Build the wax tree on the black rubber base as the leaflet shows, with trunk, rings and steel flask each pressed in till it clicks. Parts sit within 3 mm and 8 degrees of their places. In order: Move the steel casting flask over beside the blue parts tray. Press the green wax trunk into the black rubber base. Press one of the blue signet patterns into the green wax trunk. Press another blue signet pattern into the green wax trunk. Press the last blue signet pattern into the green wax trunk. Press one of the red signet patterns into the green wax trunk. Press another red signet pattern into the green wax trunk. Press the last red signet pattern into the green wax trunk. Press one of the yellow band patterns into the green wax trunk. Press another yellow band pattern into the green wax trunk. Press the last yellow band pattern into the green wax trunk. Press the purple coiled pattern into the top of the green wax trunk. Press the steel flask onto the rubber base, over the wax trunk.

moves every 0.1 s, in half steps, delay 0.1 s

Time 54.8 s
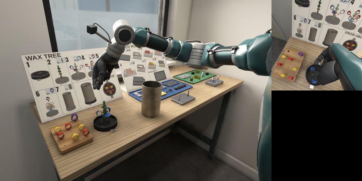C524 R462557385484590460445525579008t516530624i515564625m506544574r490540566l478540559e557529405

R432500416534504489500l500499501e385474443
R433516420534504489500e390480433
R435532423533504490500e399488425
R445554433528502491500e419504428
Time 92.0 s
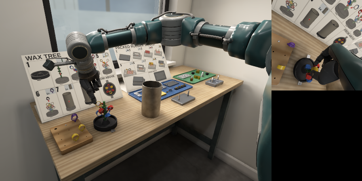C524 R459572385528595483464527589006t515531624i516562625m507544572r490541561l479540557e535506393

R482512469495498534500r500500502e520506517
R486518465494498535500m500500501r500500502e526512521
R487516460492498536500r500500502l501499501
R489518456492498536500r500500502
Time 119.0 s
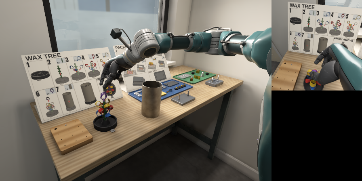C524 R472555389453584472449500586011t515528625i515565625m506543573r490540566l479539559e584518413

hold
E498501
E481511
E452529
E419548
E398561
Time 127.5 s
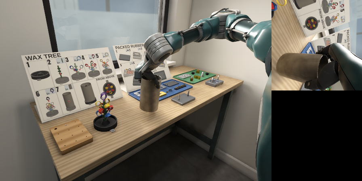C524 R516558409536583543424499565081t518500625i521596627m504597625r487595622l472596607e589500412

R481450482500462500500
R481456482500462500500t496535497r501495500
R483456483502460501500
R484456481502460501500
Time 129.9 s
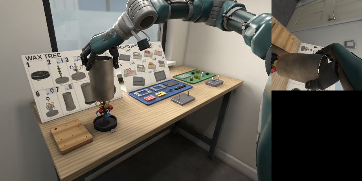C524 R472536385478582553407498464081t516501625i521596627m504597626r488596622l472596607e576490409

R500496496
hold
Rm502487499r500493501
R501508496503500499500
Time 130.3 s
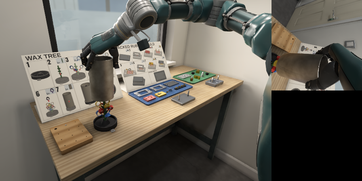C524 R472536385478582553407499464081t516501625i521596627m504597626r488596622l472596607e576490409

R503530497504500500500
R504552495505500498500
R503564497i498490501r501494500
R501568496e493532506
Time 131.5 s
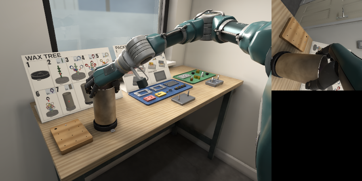C524 R472563385480581555407501464081t515500625i521596627m505597625r488595622l472596607e572503411

R499502497500500500500
R496508499498500499500
R497512497
R500510496t499535497m500488500
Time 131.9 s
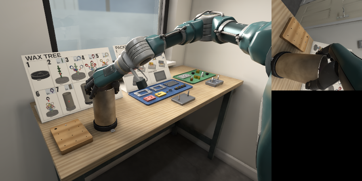C524 R472565386480582554407501464081t515500625i521596627m505597625r488595622l472596607e572504411

hold
R501500496
hold
hold
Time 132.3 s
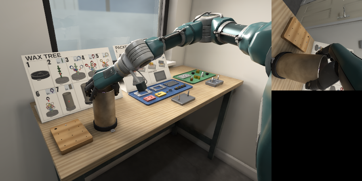C524 R472566386480582554407501464081t516500625i521596627m504596626r488595622l472596607e572505411

R501502496
R501510496
R500514496
R500512496
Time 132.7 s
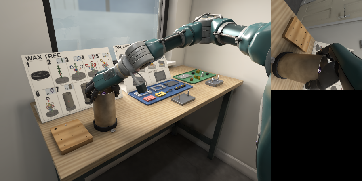C524 R472568385480582554407500464081t515500625i521596627m504596626r488595622l472596607e571506411

R501510496
hold
R500508500t501537497i499492501r500494500
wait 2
R500504500
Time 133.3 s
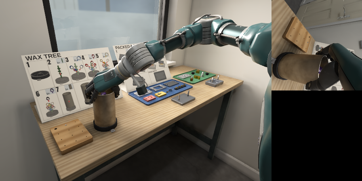C524 R472568385479582554407500464081t514499624i520595627m504596626r487594622l472596607e571506411

R500498500
R500494500
R500490500
hold
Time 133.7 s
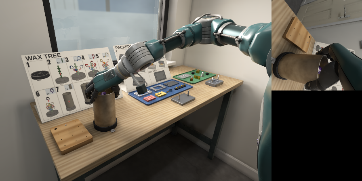C524 R472568385480582554407501464081t516499625i521595627m504596626r487594622l472596607e571506411

hold
R500496500t500528499i499494501m501492500r500496500
R500500500t500509501i500498500m500497500r500499500
Rt500499500i500501500m500501500r500501500
Rt500499500i500502500r500501500l500501499
R501500498t500499500m500502500r500502500l500502499
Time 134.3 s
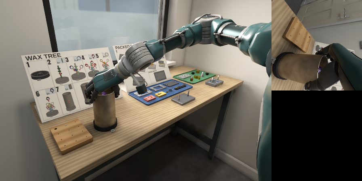C524 R472568385479582554407500463084t516497624i522596627m504597626r488595621l472596607e571506411

R501500498t499499500m500503500r500503500l500503499
Rt499495500i499503499m500507500r500507500l500507497
Rt499491499i499507498m500508500r500509500l500507496
Rt499493499i499509497r500508500l500506497
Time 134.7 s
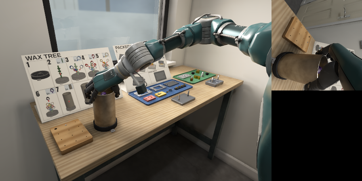C524 R472568385480582554407501464092t516493624i522597627m504602626r487601622l472600605e571506411

R501496496i499510497
R502478494i500505499
R503456493e503470497
R502440490
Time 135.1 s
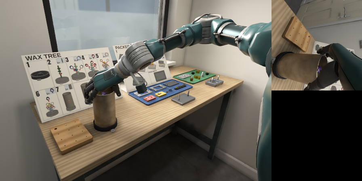C524 R472565385480582554407501464096t515488623i521605624m504606626r487607622l472604603e572503411

R503432486
R507428481
R509422476
R512422468
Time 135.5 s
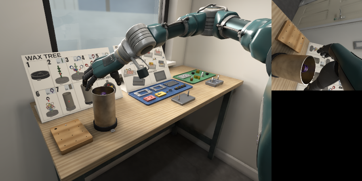C524 R473551383480582554407500464096t515487623i521606624m504606626r487607622l472604603e573496410

R511422466e504454491
R510434469e500458489
R507450475
R504476484
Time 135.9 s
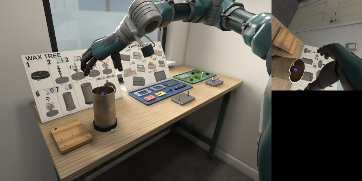C524 R475536377480582554407500464096t515487623i521606624m504606626r487607622l472604603e573487408

R500490494
hold
hold
hold
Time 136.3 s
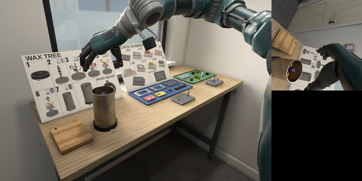C524 R475534376480582554407500464096t515487623i521606624m504606626r487607622l472604603e573487408

hold
hold
hold
hold
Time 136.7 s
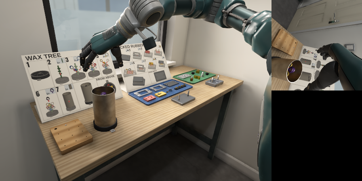C524 R475534376480582554407500464096t515487623i521606624m504606626r487607622l472604603e573487408

hold
hold
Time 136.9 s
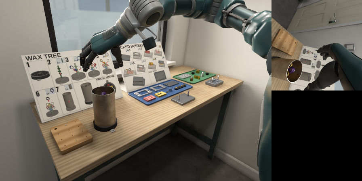C524 R475534376480582554407500464096t515487623i521606624m504606626r487607622l472604603e573487408

hold
hold
hold
hold
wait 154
done
